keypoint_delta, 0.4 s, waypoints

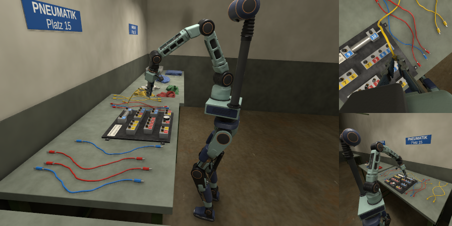R -131 388 1303, -17 94 29, 43 -19 88, 12. Base. Camera 1445, 2 38 93, 100 -4 0

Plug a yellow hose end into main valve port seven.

R481532377424455535419465511
